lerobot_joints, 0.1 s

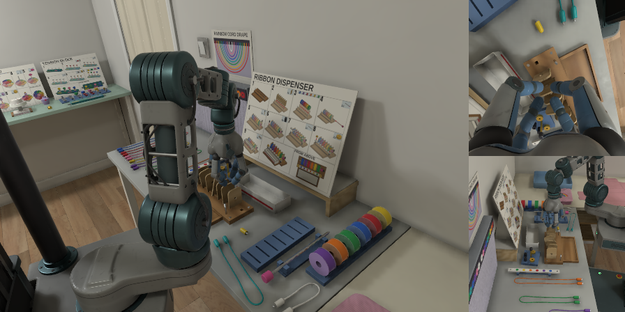R joints 17 -64 5 114 -5 59 -68, 430 209 115, -2 4 -100, -50 87 5, 25, tips 0 -22 157, 22 0 157, 0 22 157, -22 0 157. Torso joints 497. Base. Camera 157 -544 605, 33 82 -46, 91 -41 -9
{"j1.pos": 16.9, "j2.pos": -64.3, "j3.pos": 5.4, "j4.pos": 114.2, "j5.pos": -5.0, "j6.pos": 59.2, "j7.pos": -67.9, "grip.pos": 16, "thumb_x.pos": 0.0, "thumb_y.pos": -22.4, "thumb_z.pos": 156.8, "index_x.pos": 22.0, "index_y.pos": 0.0, "index_z.pos": 157.1, "middle_x.pos": 0.0, "middle_y.pos": 21.6, "middle_z.pos": 157.0, "ring_x.pos": -22.1, "ring_y.pos": 0.0, "ring_z.pos": 157.4, "t1.pos": 496.7, "forward.pos": 0.0, "left.pos": 0.0, "turn_left.pos": 0.0}

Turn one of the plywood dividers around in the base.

{"j1.pos": 14.8, "j2.pos": -62.1, "j3.pos": 4.2, "j4.pos": 116.1, "j5.pos": -7.2, "j6.pos": 56.9, "j7.pos": -42.8, "grip.pos": 16, "thumb_x.pos": 0.0, "thumb_y.pos": -22.8, "thumb_z.pos": 156.8, "index_x.pos": 22.2, "index_y.pos": 0.0, "index_z.pos": 157.1, "middle_x.pos": 0.0, "middle_y.pos": 21.8, "middle_z.pos": 156.9, "ring_x.pos": -22.4, "ring_y.pos": 0.0, "ring_z.pos": 157.4, "t1.pos": 496.7, "forward.pos": 0.1, "left.pos": 0.0, "turn_left.pos": 0.0}
